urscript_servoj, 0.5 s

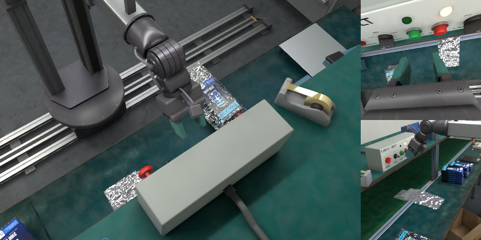R joints -2 154 138 -1 -56 2, 843 19 1153, 56 0 -83, 0 -100 0, 47. Torso joints 835. Camera 1120 -256 1909, -35 31 -88, 59 81 4
servoj([-0.0273, 0.154, 0.138, -0.0175, -0.9819, 0.0343])
rq_move(126)
set_torso([0.835])

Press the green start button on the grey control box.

servoj([-0.0278, 0.160, 0.144, -0.0167, -0.9959, 0.0355])
rq_move(255)
